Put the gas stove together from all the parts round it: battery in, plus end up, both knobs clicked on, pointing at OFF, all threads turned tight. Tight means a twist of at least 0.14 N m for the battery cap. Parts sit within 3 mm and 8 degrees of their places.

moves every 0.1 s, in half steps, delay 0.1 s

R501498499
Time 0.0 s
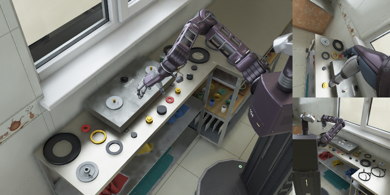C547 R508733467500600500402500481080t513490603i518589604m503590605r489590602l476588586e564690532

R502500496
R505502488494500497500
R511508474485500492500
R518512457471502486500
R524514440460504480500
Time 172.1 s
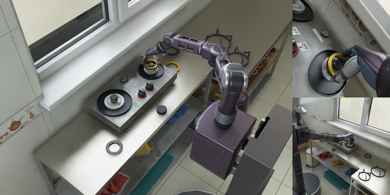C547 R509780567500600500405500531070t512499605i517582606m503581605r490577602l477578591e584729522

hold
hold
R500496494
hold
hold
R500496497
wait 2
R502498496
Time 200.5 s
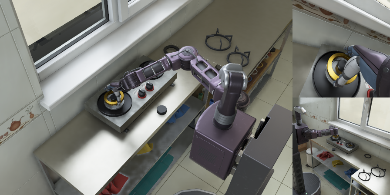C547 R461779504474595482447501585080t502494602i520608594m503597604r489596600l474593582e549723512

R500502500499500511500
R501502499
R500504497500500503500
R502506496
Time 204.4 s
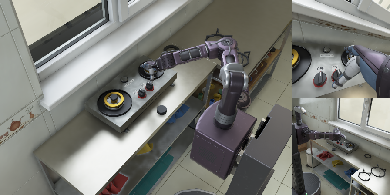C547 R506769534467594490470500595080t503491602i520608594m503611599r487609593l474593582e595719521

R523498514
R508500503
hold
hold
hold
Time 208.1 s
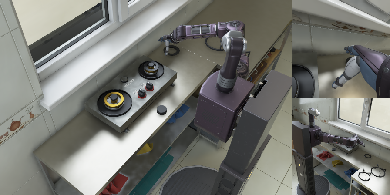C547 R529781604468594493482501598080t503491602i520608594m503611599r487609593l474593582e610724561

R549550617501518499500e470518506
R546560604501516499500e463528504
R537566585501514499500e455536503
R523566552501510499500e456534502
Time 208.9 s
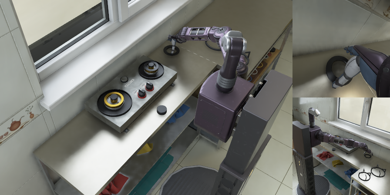C547 R539800629468595497496502600080t503491602i520608594m503611599r487609593l474593582e599732562

R499500496
hold
hold
R500506497
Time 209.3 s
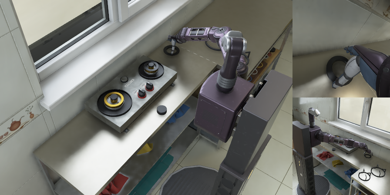C547 R539801629468595498497501600080t503491602i520608594m503611599r487609593l474593582e598732562

R500514497
R499522499500498497500
R499524499
R499522496500500500500
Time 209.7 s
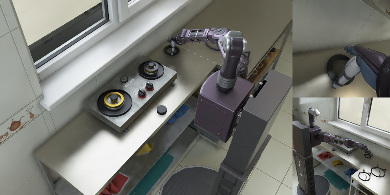C547 R539805629469595497496502600080t503491602i520608594m503611599r487609593l474593582e596734562

R499514496
R500506497
hold
hold
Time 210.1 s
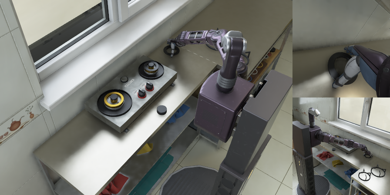C547 R539807629469595497496502600080t503491602i520608594m503611599r487609593l474593582e596736562

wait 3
R502496496
hold
hold
R500498497
hold
hold
Rt502512502m500487505r501488507
Rt503519503
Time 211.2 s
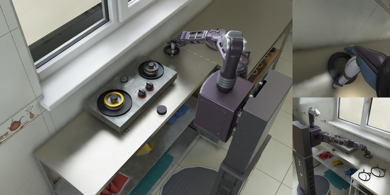C547 R539807628469595497496501600080t503491602i520608594m503611599r487609593l474593582e596736562

Rm500488504
Rt496515501m500490503r502488505
Rm501485504r502484506
hold
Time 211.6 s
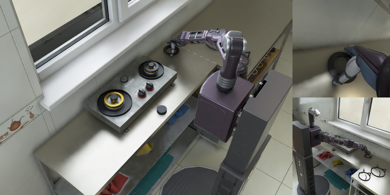C547 R539807628469595498496501600080t505496603i520608594m503603602r488602597l474593582e596736562

Rt499516502m500488503r501486505
Rt501519502m500491502r501488504
Rt502520502r500489504
hold
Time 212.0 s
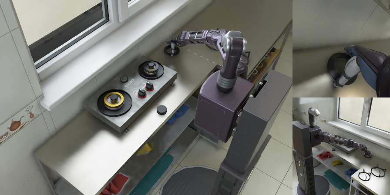C547 R539807629469595498496501600080t504494602i520608594m504600603r489599598l474593582e596736562

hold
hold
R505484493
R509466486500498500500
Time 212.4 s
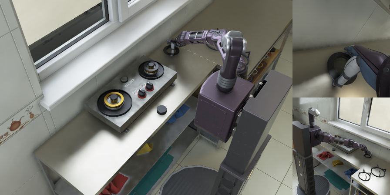C547 R539807628469595498496501600080t506494602i520608594m504600603r488599598l474593582e597735562

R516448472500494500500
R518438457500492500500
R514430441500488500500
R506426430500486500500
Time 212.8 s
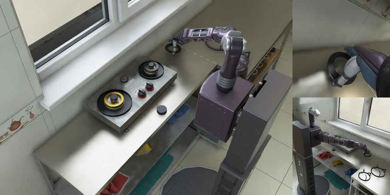C547 R542797623469595497493501600080t506494602i520608594m503600603r488599599l474593582e609729561

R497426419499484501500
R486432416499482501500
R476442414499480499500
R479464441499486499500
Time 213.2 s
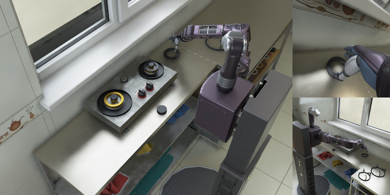C547 R541783607469595493482501598073t504513604i520608594m504591605r489589602l474593582e619724559

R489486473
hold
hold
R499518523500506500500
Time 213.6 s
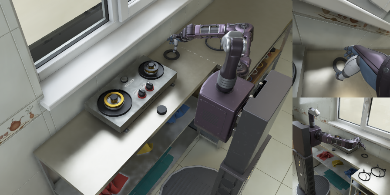C547 R539780602470595491477502597073t504514604i520608594m504591605r489589602l474593582e620724559

R496540547500514500500
R495564569500522500500
R495574575501526501500
R497572554501522501500
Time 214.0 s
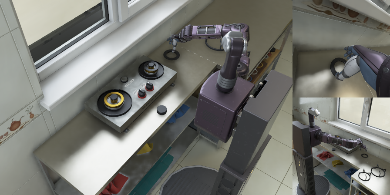C547 R538789612469595494488502599073t504514604i520608594m504591605r489589602l474593582e611728561

R500560524503514500500
R501536504501506499500
hold
hold
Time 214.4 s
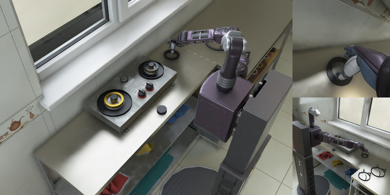C547 R538799618468595497496502600073t504514604i520608594m504591605r489589602l474593582e606732561

hold
Rt507476499i498486508m500503498r501506497l502499500
Rt509466494i498498499m500515490r501516490l501508493
Rt506462488i498505494m500519487r501519488l500512488
Rt503474486i499510491m500514489
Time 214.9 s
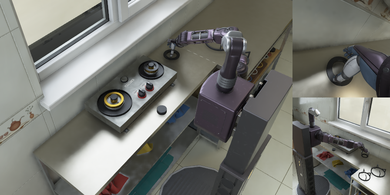C547 R538799618468595497496502600080t511489602i518601598m504599600r490598597l475597579e606732561

Rt499486490m500507493
Rt501494495i500502498r500504496l499502497
Rt501498497
Rt501499498m500501500
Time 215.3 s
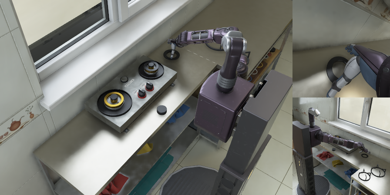C547 R538799618468595497496502600080t512470591i518610590m504610591r490609589l474604571e606732561

hold
Rt488508506i502493506m500494508r498494507l497495506
Rt488517511m500494508l499490510
Rt490519511i501494506m500494508
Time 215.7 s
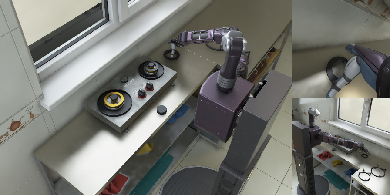C547 R538799618468595497496502600080t507473593i519607593m504609595r489608591l473601575e606732561

Rt497514507i500499502m500498504r499501502
Ri500502500m500501502r499503500
Ri501504498m500504500
Rm500505499
